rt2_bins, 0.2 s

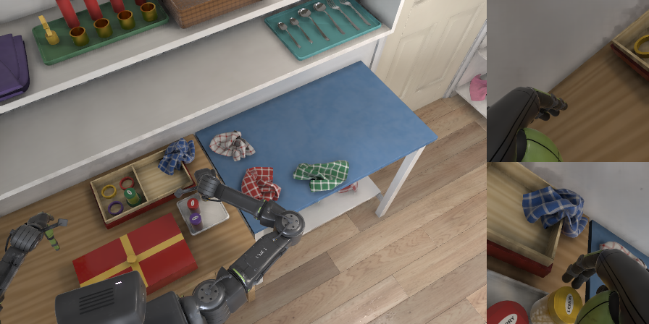R 498 -360 871, 1 1 -100, 99 -16 1, 63, tips 15 8 124, 24 85 126, 6 85 125, -10 40 66, -21 39 60. L 541 178 937, 0 0 -100, -100 0 0, 96, tips 15 12 123, 21 -106 124, 4 -106 125, -13 -107 122, -28 -104 102. Base. Camera -255 -215 2206, 50 -21 -84, -44 -90 -4

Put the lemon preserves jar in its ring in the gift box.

0 128 129 126 128 128 128 89 128 128 128 128 128 128 128 128 128 128 128 128 128 128 128 128 128 128 128 128 128 0 128 128 128 128 128 128 128 128 128 128 128 128 128 128 128 128 128 128
